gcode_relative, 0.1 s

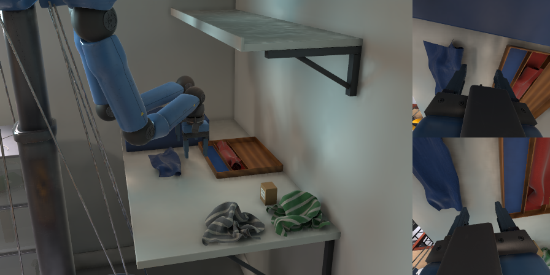R 423 84 79, 0 0 -100, 100 -8 0, 62. L 438 270 79, 0 0 -100, 100 -8 0, 64. Base. Camera 14 -1373 709, 28 89 -35, 95 -30 -1

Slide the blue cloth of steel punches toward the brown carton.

T1 G91 G1 X-16.5 Y2.3 Z-3.4 A0.0 B-0.2 C0.0 S65.8
T2 G91 G1 X-16.2 Y2.7 Z-3.3 A-0.2 B0.1 C0.0 S69.5
